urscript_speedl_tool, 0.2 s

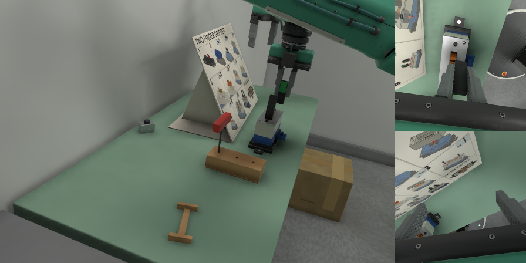R 240 188 1204, 0 100 0, 67 0 74, 110. L 270 270 932, -1 100 0, 92 1 -38, 19. Camera 1217, 5 41 91, 99 -12 0

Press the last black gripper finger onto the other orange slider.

speedl(in_tool([0.000, 0.000, 0.000, 0.00, 0.00, 0.00]), a=5) # right
rq_move(0) # right
speedl(in_tool([-0.008, 0.000, 0.000, 0.00, 0.00, 0.00]), a=5) # left
rq_move(255) # left
